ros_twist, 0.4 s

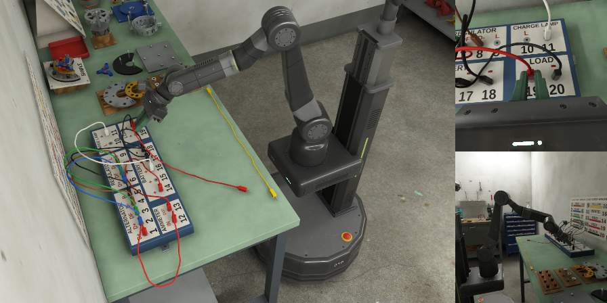R 662 -175 74, 71 -1 -70, -1 -100 0, 11. Base. Camera 826 958 1146, -27 -62 -74, -91 42 -1

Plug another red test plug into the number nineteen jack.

twist: {linear: {x: 0.003, y: 0.001, z: -0.034}, angular: {x: 0.00, y: 0.01, z: 0.00}}
gripper: {position: 0.000}
cmd_vel: {linear: {x: 0.000, y: 0.000}, angular: {z: 0.000}}
